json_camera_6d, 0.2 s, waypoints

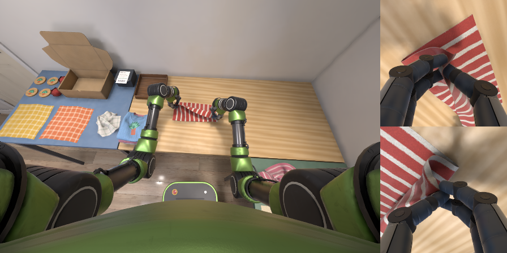R 150 -63 885, -9 40 91, 60 75 -27, 0, tips 0 -1 142, 12 3 146, -12 -1 144. L -89 -136 910, 9 38 92, 65 -72 23, 0, tips 0 2 145, 12 -3 146, -12 -3 147. Base. Head 0 63. Camera 829, 0 -45 -89
{"right": {"position": [0.150, -0.063, 0.885], "rotation": [0.796, -0.523, 0.305, 0.599, 0.753, -0.273], "gripper": 0.000, "thumb": [0.000, -0.001, 0.142], "index": [0.012, 0.003, 0.146], "middle": [-0.012, -0.001, 0.144]}, "left": {"position": [-0.089, -0.136, 0.910], "rotation": [-0.755, -0.574, 0.316, 0.648, -0.724, 0.235], "gripper": 0.000, "thumb": [0.000, 0.002, 0.145], "index": [0.012, -0.003, 0.146], "middle": [-0.012, -0.003, 0.147]}, "base": [0.000, 0.000, 0.000], "head": [0.001, 1.099]}

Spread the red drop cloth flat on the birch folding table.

{"right": {"position": [0.148, -0.072, 0.904], "rotation": [0.801, -0.513, 0.310, 0.594, 0.748, -0.297], "gripper": 0.000, "thumb": [0.000, 0.021, 0.128], "index": [0.012, -0.020, 0.133], "middle": [-0.012, -0.019, 0.133]}, "left": {"position": [-0.089, -0.148, 0.936], "rotation": [-0.762, -0.567, 0.314, 0.643, -0.724, 0.252], "gripper": 0.000, "thumb": [0.000, -0.027, 0.126], "index": [0.012, 0.019, 0.133], "middle": [-0.012, 0.021, 0.133]}, "base": [0.000, 0.000, 0.000], "head": [0.001, 1.099]}
